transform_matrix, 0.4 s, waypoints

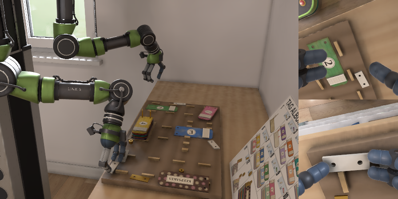R 363 -165 31, 0 0 -100, 10 99 0, 45, tips 0 -31 129, 12 31 131, -12 31 131. L 380 428 132, 0 -1 -100, 44 90 -1, 50, tips 0 34 131, 12 -33 132, -12 -33 132. Base. Camera 638 -930 583, -19 91 -37, 98 21 1
right matrix: -0.995 0.101 0.003 0.363 0.101 0.995 0.003 -0.165 -0.003 0.003 -1.000 0.031; gripper: 0.045; thumb: 0.000 -0.031 0.129; index: 0.012 0.031 0.131; middle: -0.012 0.031 0.131
left matrix: -0.896 0.444 -0.002 0.380 0.444 0.896 -0.006 0.428 -0.001 -0.006 -1.000 0.132; gripper: 0.050; thumb: 0.000 0.034 0.131; index: 0.012 -0.033 0.132; middle: -0.012 -0.033 0.132
base: 0.000 0.000 0.000

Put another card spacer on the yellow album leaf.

right matrix: -0.990 -0.144 0.002 0.368 -0.144 0.990 0.003 -0.114 -0.002 0.002 -1.000 0.093; gripper: 0.030; thumb: 0.000 -0.015 0.122; index: 0.012 0.019 0.127; middle: -0.012 0.019 0.127
left matrix: -0.896 0.444 -0.001 0.379 0.444 0.896 -0.006 0.428 -0.001 -0.006 -1.000 0.132; gripper: 0.051; thumb: 0.000 0.034 0.132; index: 0.012 -0.034 0.133; middle: -0.012 -0.034 0.133
